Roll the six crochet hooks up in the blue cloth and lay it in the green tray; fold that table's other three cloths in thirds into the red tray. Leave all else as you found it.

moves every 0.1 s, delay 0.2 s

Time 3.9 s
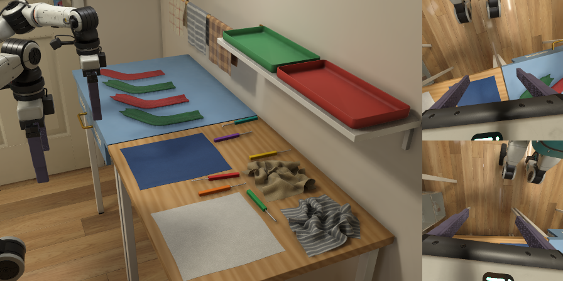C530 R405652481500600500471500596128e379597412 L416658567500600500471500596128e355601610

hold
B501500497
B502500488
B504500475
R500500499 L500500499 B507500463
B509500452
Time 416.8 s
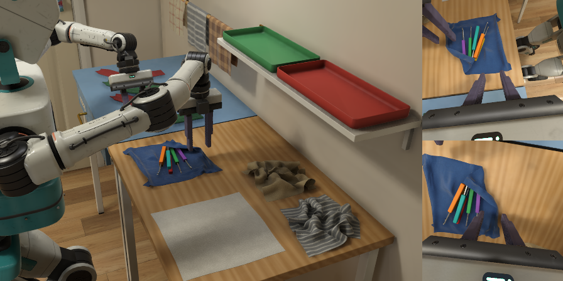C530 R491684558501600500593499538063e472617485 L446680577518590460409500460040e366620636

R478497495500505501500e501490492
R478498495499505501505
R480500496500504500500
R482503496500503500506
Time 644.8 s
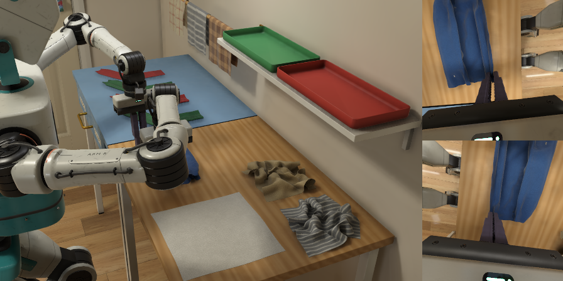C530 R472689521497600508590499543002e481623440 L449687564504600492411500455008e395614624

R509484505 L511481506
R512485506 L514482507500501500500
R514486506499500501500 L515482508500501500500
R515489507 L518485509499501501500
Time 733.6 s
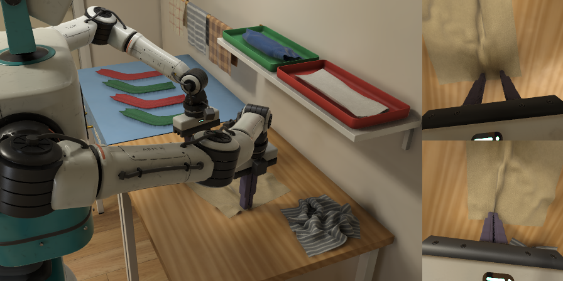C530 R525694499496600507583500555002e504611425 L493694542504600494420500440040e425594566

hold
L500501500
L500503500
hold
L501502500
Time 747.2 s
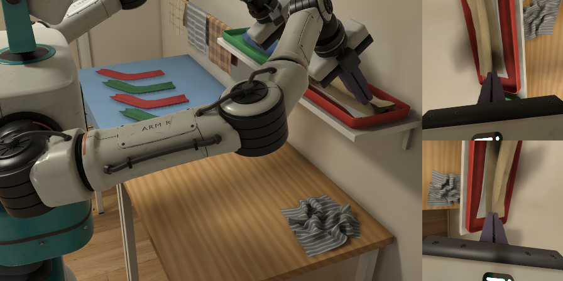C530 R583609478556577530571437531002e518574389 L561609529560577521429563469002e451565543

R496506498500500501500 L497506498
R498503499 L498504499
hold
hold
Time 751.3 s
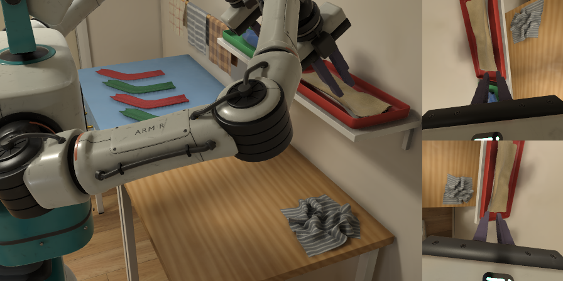C530 R570598471555578530572437531019e517569381 L547598524560577521429563469019e442557547

hold
hold
L500501500
hold
L500501500
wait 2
R491501495498498501497 L491501495498498501497
R481503489496496502494 L481503489495496502500
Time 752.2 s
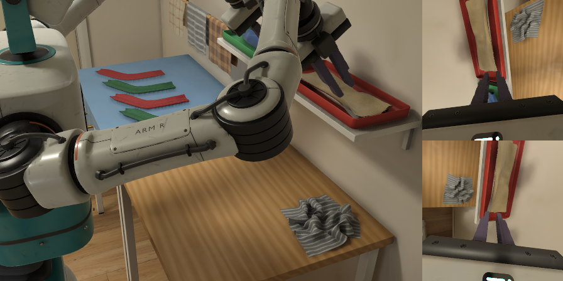C530 R569598471555578530572437531019e517569381 L547598524560578521429563469019e442557547

R473503485495495502500 L474504485494496503500
R469505483495494502491 L470505483494496503500
R470507484496494503500 L471506482494496503494e491494504
R472510484495495504500 L474509483494495504493
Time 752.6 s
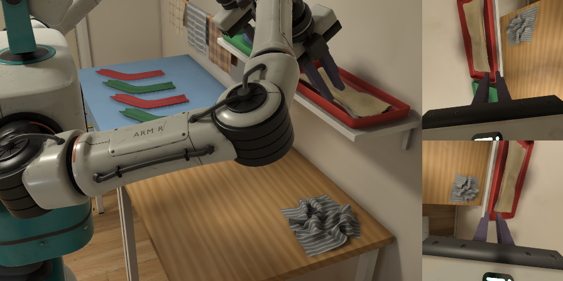C530 R560599466552581529571441539015e517568374 L538600518556581518429559461016e439557550

R477520486495494504500 L481519483494495505500
R483530488495493505500 L488529483493494505500
R487539488495493506500 L492539482493494505500
R488545488495493506496 L493545481493494505500
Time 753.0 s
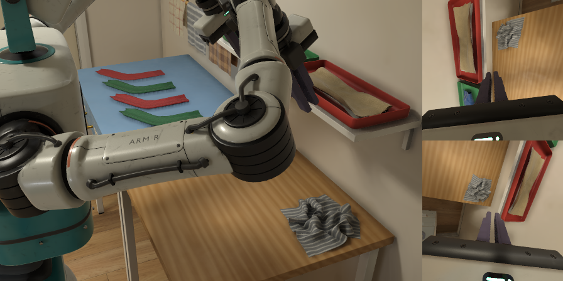C530 R549606459545585528569447549010e517571368 L528606510551585515430551450008e438557550

R488548489495492506500 L494548481493494505500
R490549490495492506490 L495550482493493505492e514517497
R492549490495493505500 L497549483493493504500e514517496
R494547492495493505500 L499546484493494504500e514519496
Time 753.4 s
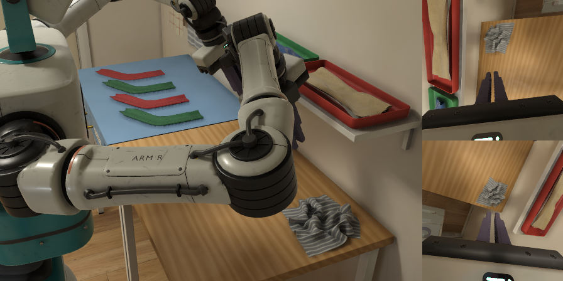C530 R544626454534590526567457561000e517580362 L525626502543590510432540438008e444564549

R500542496496494504500 L505542487494495503500e515520494
R507539499497495503500 L512539491496496503500e516520491
R512538501498495502500e501513503 L517538493497497502500e517521489
R514537502499496502500 L519537494497496502500e516522489
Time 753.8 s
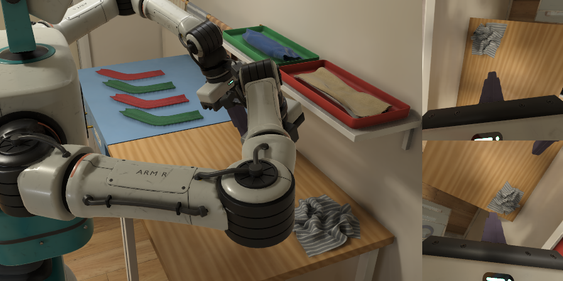C530 R543646451526594522563466570000e518589362 L526646496537593505436530429000e452573546

R515535503499496501500 L520536496496496502500e516522487
R516536504499495501500 L521536497496496502500
R517535504499496502500 L522535497497496501500
R517534505499496502500 L523534497497497501500
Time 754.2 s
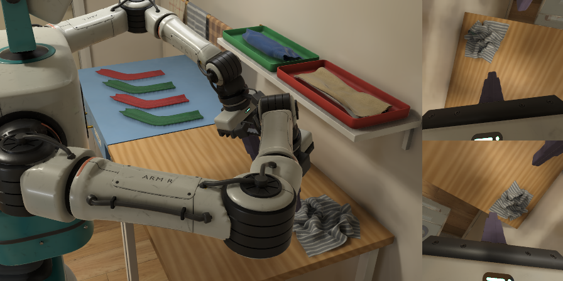C530 R549662452522595522558469575000e518595365 L535663494533594502440523424000e459583540

R519534507 L526534500498498501500
R521535508 L529533504
R521532508500500499500 L528529505
R519525507 L523524504
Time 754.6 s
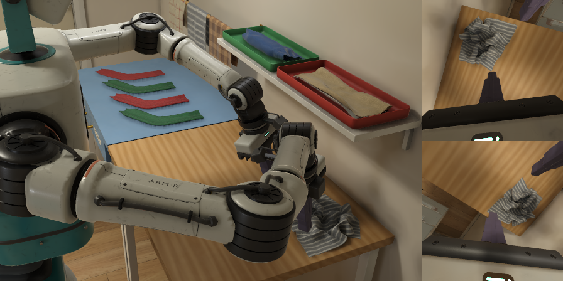C530 R557678455518596521555472578000e519602372 L546678493531595500442519420000e465594531

R511514504 L514513502
L505503501
hold
hold
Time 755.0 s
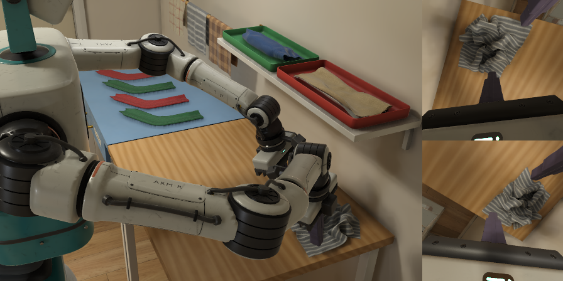C530 R563687458518596521555472579000e519606377 L554687495531595500442519421000e468600525

hold
hold
hold
L501499501
hold
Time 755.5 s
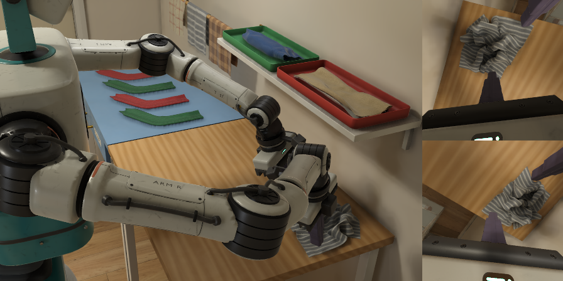C530 R563687458519596521555472578000e519606377 L554687495531595501442520421000e468600525

hold
hold
R500504500 L500504499
R501508501 L501508499
R501511501 L501511499
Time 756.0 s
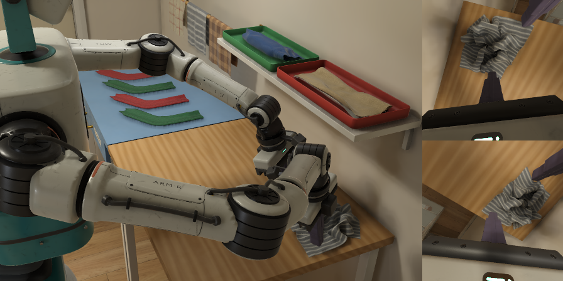C530 R563688458519596521555472578000e519606377 L554687495532595501442520421000e468600525

R501511501 L501512498
R500511501 L501512498
R500509501 L501509499
R499505500 L500505501
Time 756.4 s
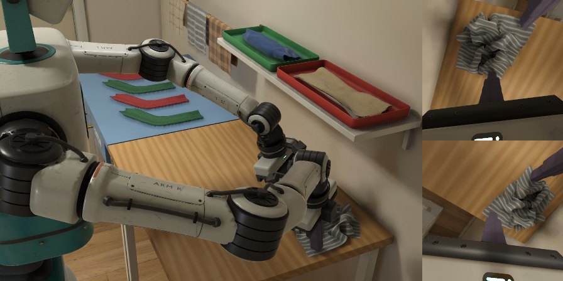C530 R564692458519596521555472578000e518609379 L554692494531595501442519421000e468603523

R498501499 L497501501
R496501499 L492502503
R493501499 L488502505
R490501499 L484502507
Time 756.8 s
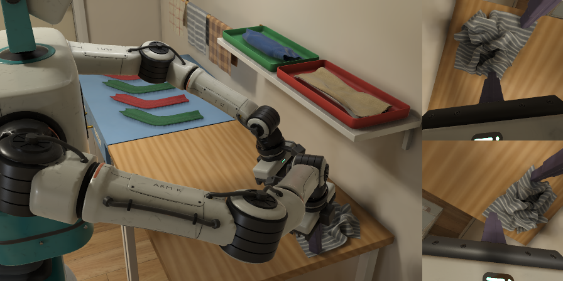C530 R563693458519596522555471578000e518609378 L553693495532595500442520421000e468603524

R489501500 L482502508
R488501500 L480502509
R487501500 L479502509
R486501500 L478502509
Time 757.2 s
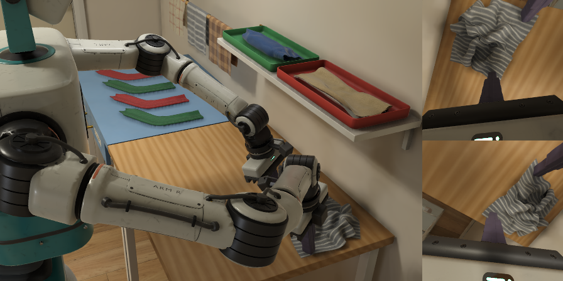C530 R558693458519596521555471578000e518609376 L546693498532595501442520421000e464601532

R486501500 L477502508
R486501499 L477502507
R485501499 L477502506
R484501498 L476502505
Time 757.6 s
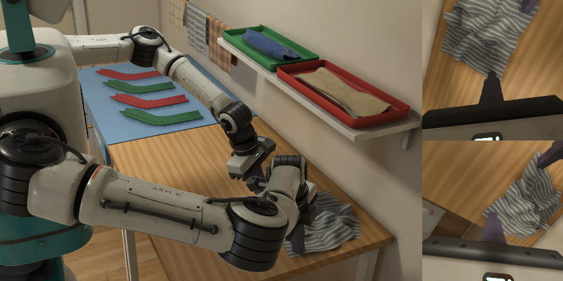C530 R552693457519596522555471578000e518609374 L536693501532595501443520421000e459599541

R482501497 L476502503e491493512
R480501497 L475502502
R479501497 L474502501
R479501497 L473502501
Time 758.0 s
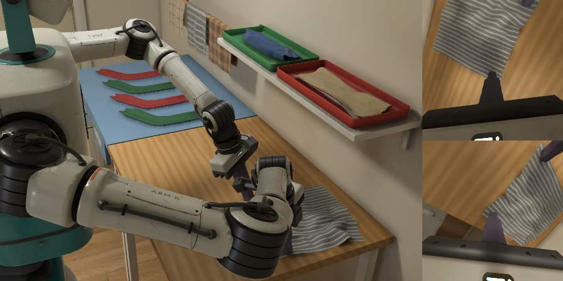C530 R544693456519596522555471578000e517609370 L526693502532595500442520421000e454596547

R479501496 L473502501
R479501496e499499496 L474502500
R479501495e499498496 L475502499
R481501494 L477502497
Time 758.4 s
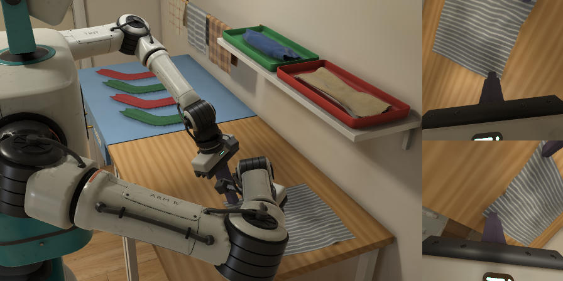C530 R535693454519596521555471578000e517609367 L515693502532595500442520421000e448595552

R481501494 L478502496
R480501494 L478502495
R481501493 L477502495
R482501493 L478502495
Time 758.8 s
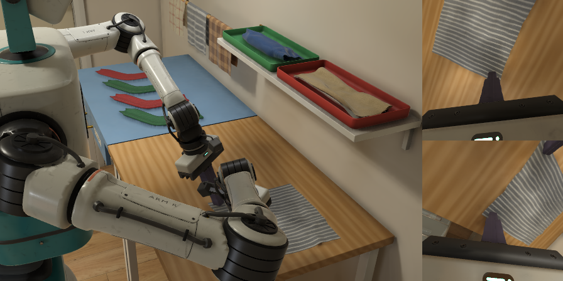C530 R526693452519596522555471578000e516609364 L505693500532595500442520421000e445596555

R483501494 L480502495
R485501495 L484502497
R489501496 L487502498
R494501498 L492502498
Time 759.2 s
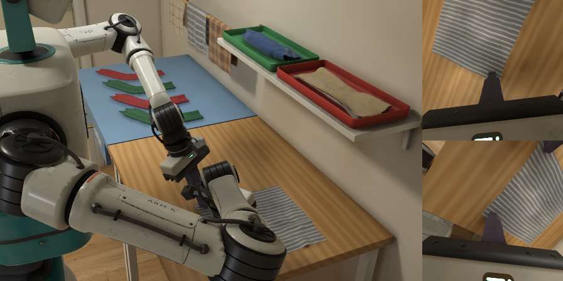C530 R518693449519596522555471578000e515610362 L497693498532595501443520421000e442597556

hold
hold
R500497500 L499497500e501495500
R500492500 L499492500e501491500
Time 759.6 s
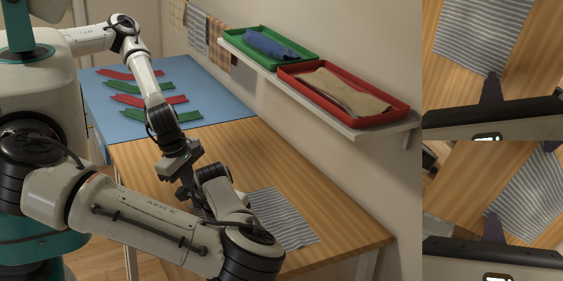C530 R517693448519596522555471578000e515610361 L495693497532595501443520421000e442597557

R501488501 L500489500
R501488501499501500510 L501489501500501500510
R503493502498505503508 L503494501500505503508
R506497503498509505513 L506498502501509505513
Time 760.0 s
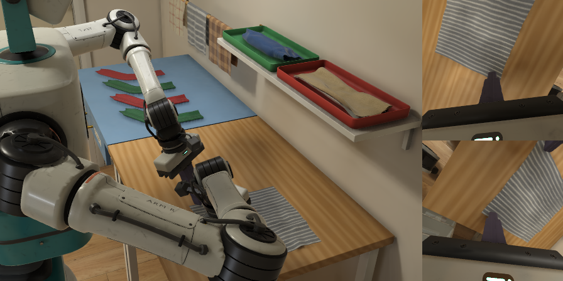C530 R517689448519596521556472578000e516608362 L495689498532595500442520421000e441593557

R509499504498511506500 L509499504501510506500
R510499504498511506514 L510499504501511506510
R511499505498511506500 L512499504501511506500
R512499505497512506507 L513500505501511506512
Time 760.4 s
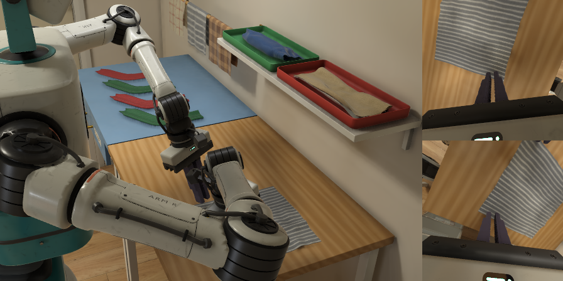C530 R520688450514598515569480569020e517608366 L499688499523597497429515431014e444590556

R513500505497512506500 L513500505501511506500
R513500506498511506506 L513500506501511506507
R511500505498511506500 L512500505501511506500
R510499504498511505507 L511500505501511506507
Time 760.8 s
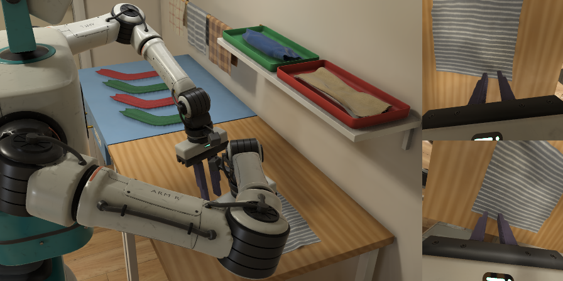C530 R526688452506599509582490556033e518608372 L504688501513599496417508444033e448589553

R509499503497511505500 L509500504501511506500
R507500503498510505500 L507500502500510506500
R504500502499506503500 L503500501500506504500
hold
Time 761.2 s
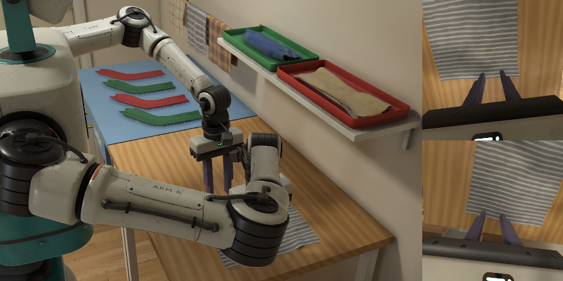C530 R529688454499600505591499542040e518609377 L508688503502600495409500458040e452591548

R500500500500501500500
hold
hold
hold
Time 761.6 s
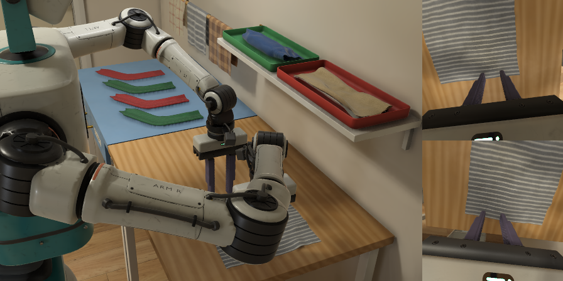C530 R530688454498600504592501540040e518609378 L508688503501600495408499460040e453591548

R500503500 L501503501
R500506500 L501506501501500499500
R501509500 L501509501
R501510500 L501510501
R500509500 L501509501
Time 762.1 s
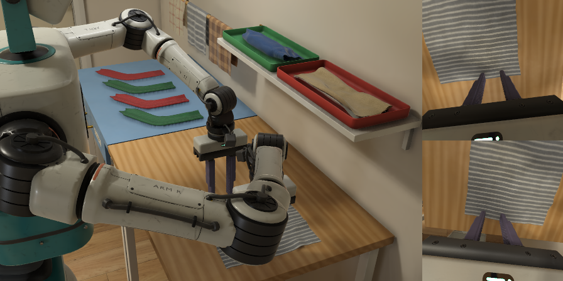C530 R530690454498600504592500540040e518610378 L509690503502600496408500460040e453592548

R500507500501499499500 L501507500
R500504500 L500504500
R500501499500500500500
R500500500
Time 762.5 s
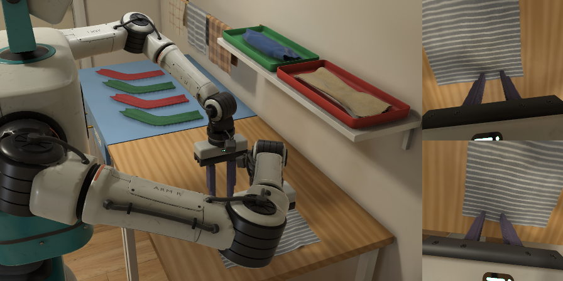C530 R530693454498600505591499541040e517611378 L509693504502600496408500460040e454594547

hold
hold
R500501500 L500501500
R500503500 L500502500
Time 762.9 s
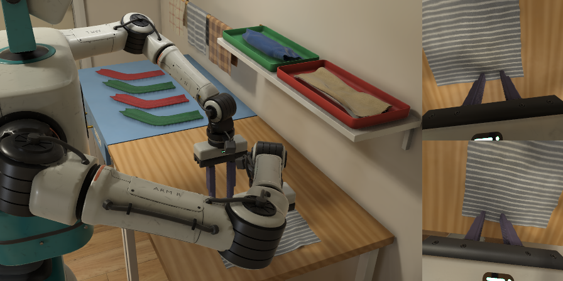C530 R530693454498600505591500540040e517611378 L509694504502600496408500460040e453594547

R500505500 L500502500
R500505500 L500502500
hold
R500505500500500500496 L501503500500500500496
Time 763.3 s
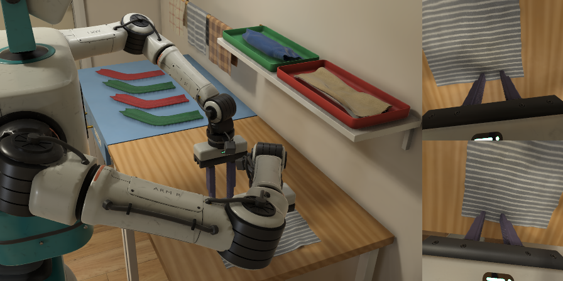C530 R530694454498600505591500540040e517612378 L509694504502600496408500460040e454594547

R501505500
R502504501500500500492 L502503500500500500491
L502503501
R502504500500500500496 L502503501500500500497
R503504500 L503503502
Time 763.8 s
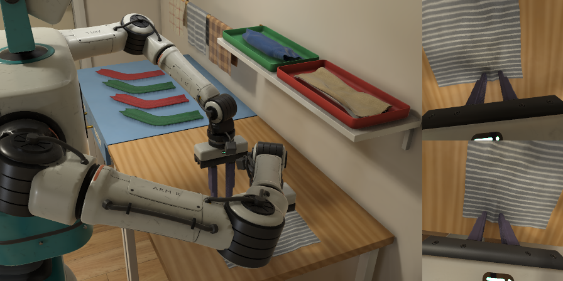C530 R530694454498600504591500540032e517612379 L510694504502600496408500460032e454594547

R503504500501500500496 L503503501500500499495
R503504500 L502503501
R502504500500500500496 L502503501500500500496
R503504501 L503503502
